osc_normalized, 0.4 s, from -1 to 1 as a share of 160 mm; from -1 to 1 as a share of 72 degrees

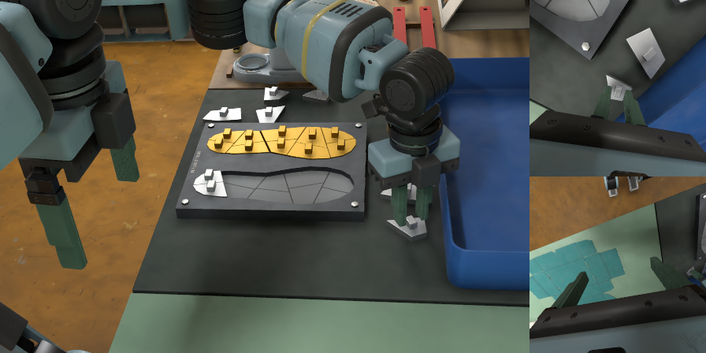R 424 -145 299, 0 0 -100, 0 100 0, 110. L 679 204 33, 0 1 -100, 85 53 0, 23. Base. Camera 715 -589 695, -23 77 -60, 97 23 -9

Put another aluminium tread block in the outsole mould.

[0.000, 0.000, 0.000, 0.000, 0.000, 0.000, -1.00, 0.004, 0.000, -0.045, 0.000, 0.000, 0.000, 1.00, 0.000, 0.000, 0.000]
